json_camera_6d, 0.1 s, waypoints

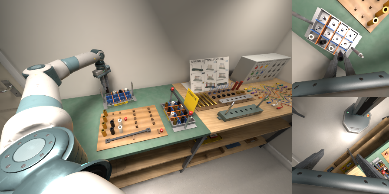R 455 175 219, 0 78 63, -80 -38 47, 128. L -324 -80 872, 0 78 63, -46 56 -69, 23. Base. Head 37 39. Camera 604, 0 -78 -63
{"right": {"position": [0.455, 0.175, 0.219], "rotation": [-0.600, 0.503, -0.622, -0.800, -0.378, 0.467], "gripper": 0.128}, "left": {"position": [-0.324, -0.080, 0.872], "rotation": [0.888, 0.290, -0.357, -0.460, 0.560, -0.689], "gripper": 0.023}, "base": [0.000, 0.000, 0.000], "head": [0.644, 0.679]}

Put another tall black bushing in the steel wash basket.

{"right": {"position": [0.455, 0.175, 0.219], "rotation": [-0.600, 0.504, -0.621, -0.800, -0.379, 0.466], "gripper": 0.128}, "left": {"position": [-0.324, -0.077, 0.873], "rotation": [0.885, 0.289, -0.365, -0.465, 0.556, -0.689], "gripper": 0.015}, "base": [0.000, 0.000, -0.001], "head": [0.639, 0.680]}
